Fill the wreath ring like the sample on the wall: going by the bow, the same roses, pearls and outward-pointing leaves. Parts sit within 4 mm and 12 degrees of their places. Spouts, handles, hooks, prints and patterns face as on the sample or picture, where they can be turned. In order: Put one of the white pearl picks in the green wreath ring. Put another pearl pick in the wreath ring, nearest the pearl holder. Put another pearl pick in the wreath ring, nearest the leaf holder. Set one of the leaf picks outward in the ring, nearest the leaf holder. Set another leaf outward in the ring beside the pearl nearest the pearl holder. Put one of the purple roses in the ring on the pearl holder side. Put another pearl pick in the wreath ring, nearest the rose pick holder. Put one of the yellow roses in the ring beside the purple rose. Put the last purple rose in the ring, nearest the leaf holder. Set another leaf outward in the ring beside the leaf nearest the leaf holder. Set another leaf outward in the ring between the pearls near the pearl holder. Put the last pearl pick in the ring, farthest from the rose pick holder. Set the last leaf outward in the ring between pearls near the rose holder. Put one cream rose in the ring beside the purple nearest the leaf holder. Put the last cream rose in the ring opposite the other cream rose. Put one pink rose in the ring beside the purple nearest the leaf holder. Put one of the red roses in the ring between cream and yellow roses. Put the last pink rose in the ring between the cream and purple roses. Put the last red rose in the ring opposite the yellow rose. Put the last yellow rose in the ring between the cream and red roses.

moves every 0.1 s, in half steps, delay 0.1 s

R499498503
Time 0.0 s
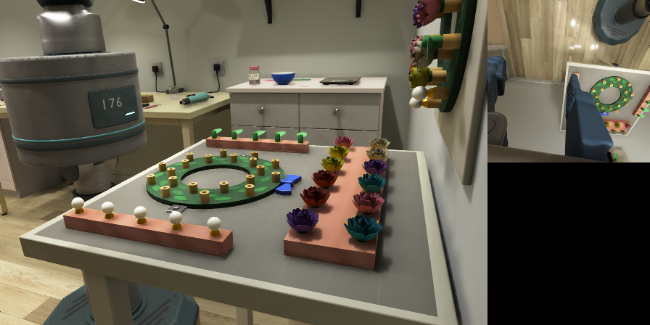C518 R422496359500600500553500585090e404381438

R499502503
R499512503e501520497
R499528503e501536497
R499544506e502548496
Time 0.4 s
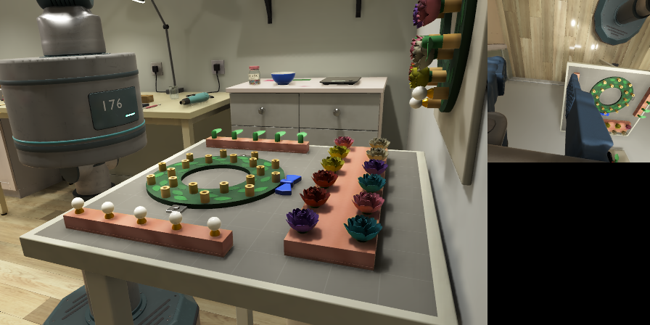C518 R422500359500600500553500585090e404384438

R499550503e501550494
R499550503e501550494
R499546503e501548494
R499538503e501544497
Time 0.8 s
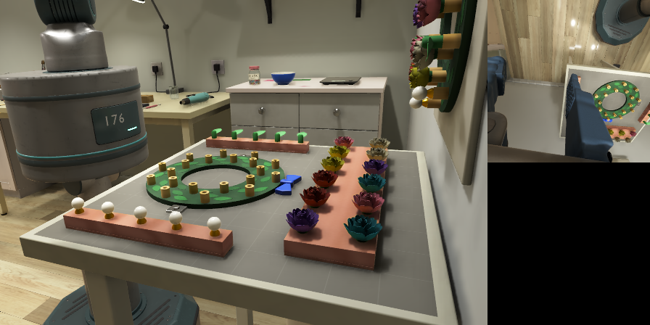C518 R422510359500600500553500585090e405394437

R499536503e501544497
R499536503e501544497
R499538503e501544497
R499530503e500542500
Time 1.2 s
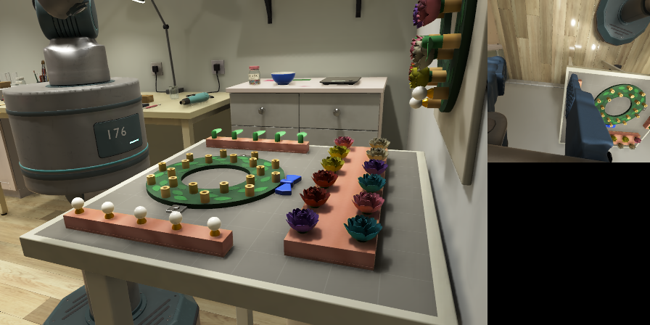C518 R422519359500600500553500585090e404403437

R499516503e499530503
hold
hold
hold
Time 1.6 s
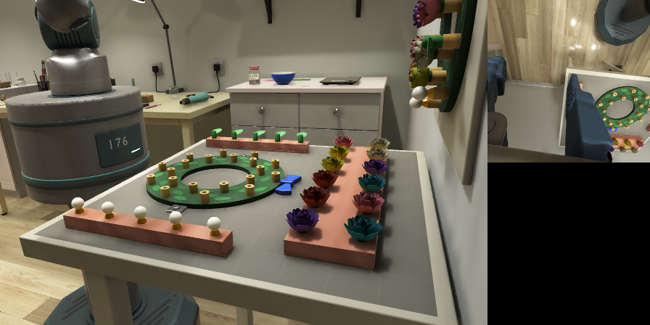C518 R422521359500600500553500585090e404406438

hold
R510500505
R524506508
R551522513
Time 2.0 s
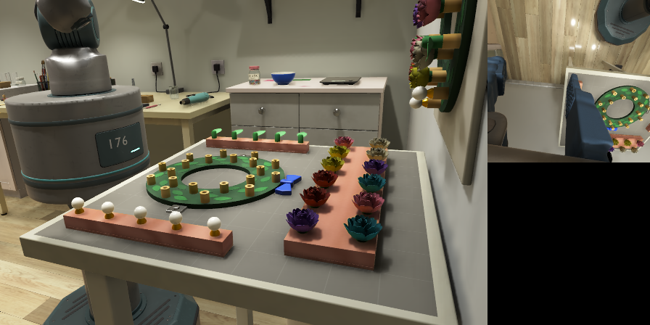C518 R424522359500600500553500585090e405406438

R569538516
R578554519
R574562517499500498460
R560564517499500498460
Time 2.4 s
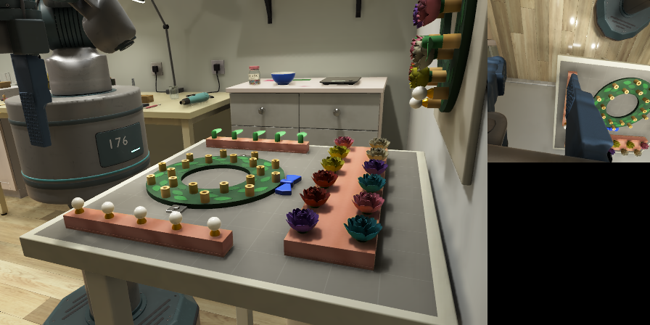C518 R439532362500600500553500585090e414411435

R545560512499500498460
R527546509499500498460
R510530505499500498472
R502512503
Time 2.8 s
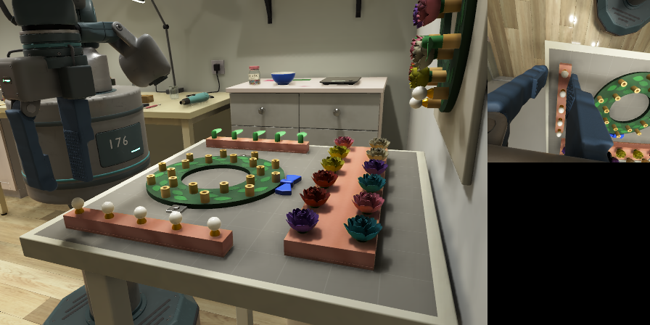C518 R446543364500600500553500585025e418416431

hold
hold
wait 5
R499494506
hold
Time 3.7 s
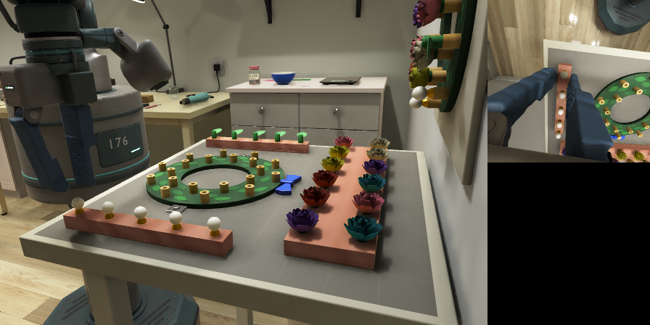C518 R446543364500600500553500585024e419416431

hold
hold
R501508502
R501516502
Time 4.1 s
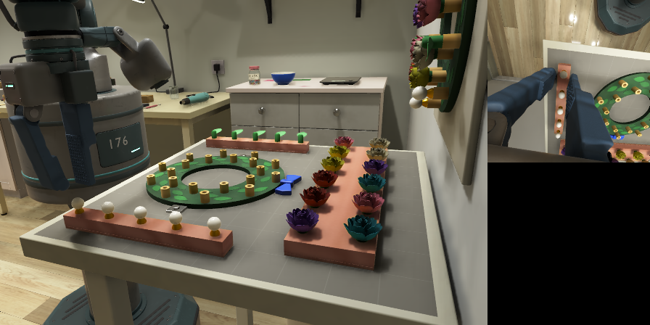C518 R446544364500600500553500585024e419416431

R501526502
R501528502
R498526501
R498520501
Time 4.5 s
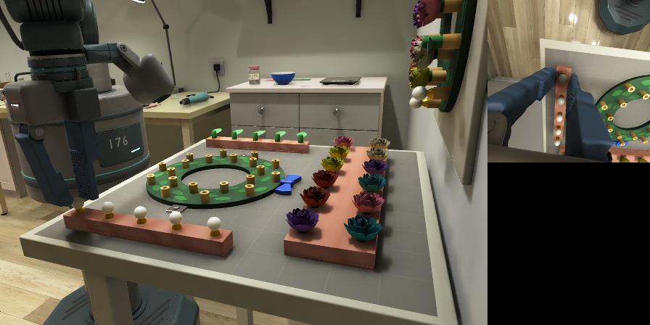C518 R446550364500600500553500585024e420420428

R497510499
R497504499
hold
hold
